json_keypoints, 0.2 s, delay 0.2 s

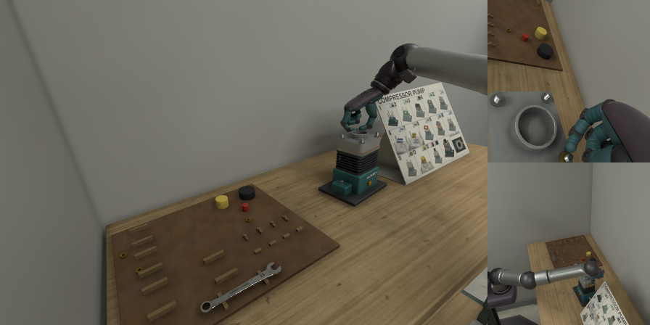R 656 -222 174, 0 0 -100, 63 78 0, 2, tips 16 34 106, 20 58 108, 6 44 68, -10 41 60, -21 40 54. Base. Camera 183 429 417, 82 -42 -40, -48 -87 -9
{"arm": {"points": [656.6, -222.4, 293.8, 649.3, -231.1, 173.9, 663.1, -213.8, 173.8], "thumb": [15.6, 33.9, 105.9], "index": [20.1, 58.5, 108.3], "middle": [6.5, 43.5, 67.7], "ring": [-9.7, 41.2, 60.3], "little": [-21.5, 40.4, 54.4]}, "base": [0.0, 0.0, 0.000]}

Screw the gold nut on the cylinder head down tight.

{"arm": {"points": [656.0, -221.7, 291.9, 647.1, -232.6, 172.0, 664.1, -211.3, 171.9], "thumb": [16.2, 29.9, 107.0], "index": [20.8, 61.7, 108.3], "middle": [6.5, 43.5, 68.5], "ring": [-9.7, 41.2, 61.1], "little": [-21.1, 40.3, 54.5]}, "base": [-0.1, 0.1, 0.000]}
